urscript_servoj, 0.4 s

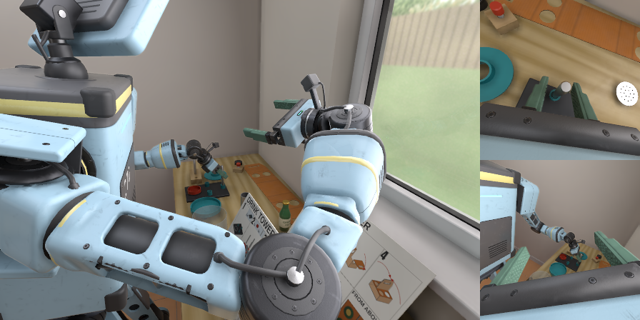R joints 81 35 -57 88 -28 73 -90, 414 -45 498, -44 89 -7, 81 43 41, 110. L joints -5 40 11 108 -148 58 15, 423 492 90, 65 10 -76, 16 -99 0, 39. Torso joints 516. Base. Camera 192 -586 641, 26 88 -40, 96 -29 -1
servoj([1.4098, 0.6037, -0.9994, 1.5363, -0.4808, 1.2759, -1.5694]) # right
rq_move(0) # right
servoj([-0.0835, 0.7059, 0.1844, 1.8863, -2.5848, 1.0127, 0.2648]) # left
rq_move(164) # left
set_torso([0.516])
set_base([0.000, 0.000, 0.0000])

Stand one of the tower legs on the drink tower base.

servoj([1.4084, 0.6035, -0.9998, 1.5354, -0.4806, 1.2765, -1.5703]) # right
servoj([-0.0885, 0.7417, 0.2228, 1.9554, -2.5451, 1.0903, 0.2906]) # left
rq_move(165) # left
set_base([0.000, 0.000, -0.0001])
